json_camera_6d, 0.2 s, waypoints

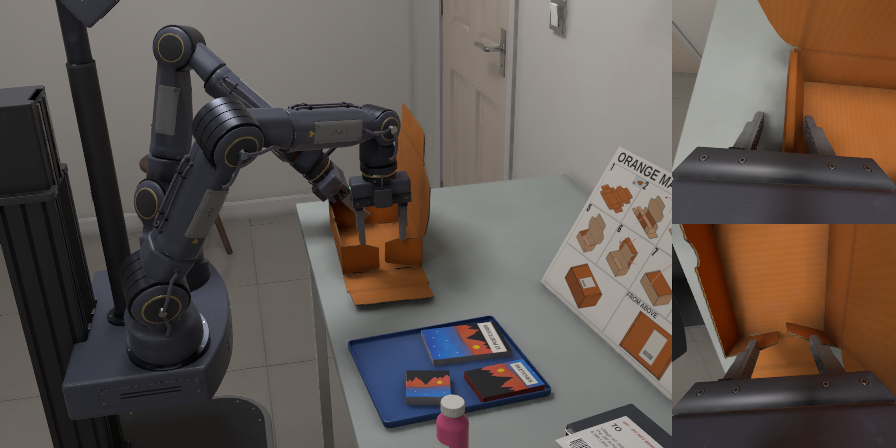R 90 22 1527, 7 91 42, 99 -12 7, 68. L 57 -35 1756, 70 62 36, 11 40 -91, 52. Base. Camera 733, -6 -91 -42
{"right": {"position": [0.090, 0.022, 1.527], "rotation": [-0.115, -0.409, 0.905, 0.991, -0.115, 0.073], "gripper": 0.068}, "left": {"position": [0.057, -0.035, 1.756], "rotation": [0.710, -0.671, -0.214, 0.109, 0.405, -0.908], "gripper": 0.052}, "base": [0.000, 0.000, 0.000]}

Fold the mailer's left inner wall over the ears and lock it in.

{"right": {"position": [0.089, 0.034, 1.531], "rotation": [-0.110, -0.407, 0.907, 0.992, -0.099, 0.076], "gripper": 0.070}, "left": {"position": [0.061, -0.023, 1.764], "rotation": [0.703, -0.677, -0.217, 0.114, 0.409, -0.906], "gripper": 0.051}, "base": [0.000, 0.000, 0.000]}
